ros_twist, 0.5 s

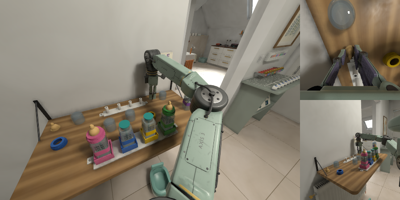R 792 181 47, -1 0 -100, -86 -51 0, 23. Base. Camera 241 26 407, 79 24 -57, 29 -96 0

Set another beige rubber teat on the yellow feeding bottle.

twist: {linear: {x: -0.206, y: -0.050, z: 0.110}, angular: {x: 0.00, y: 0.00, z: 0.00}}
gripper: {position: 0.021}
cmd_vel: {linear: {x: 0.000, y: 0.000}, angular: {z: 0.000}}
